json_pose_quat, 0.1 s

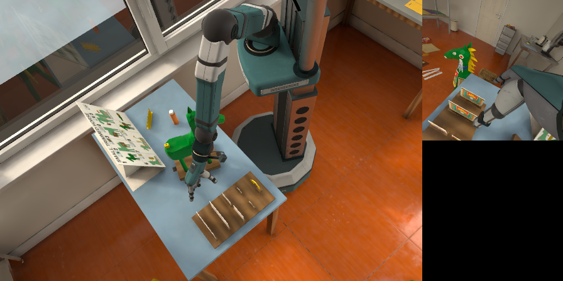R 406 475 975, -15 30 -94, 89 45 0, 66, tips 15 -7 124, 15 103 125, 6 44 75. Base. Camera 285 900 2108, 4 -48 -88, -97 18 -14
{"arm": {"position": [0.406, 0.475, 0.975], "rotation": [0.145, -0.515, -0.840, -0.091], "gripper": 0.066, "thumb": [0.015, -0.007, 0.124], "index": [0.015, 0.103, 0.125], "middle": [0.006, 0.044, 0.075]}, "base": [0.000, 0.000, 0.000]}

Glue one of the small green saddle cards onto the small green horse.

{"arm": {"position": [0.407, 0.471, 0.924], "rotation": [0.144, -0.516, -0.839, -0.091], "gripper": 0.048, "thumb": [0.015, 0.006, 0.125], "index": [0.015, 0.091, 0.125], "middle": [0.006, 0.044, 0.074]}}
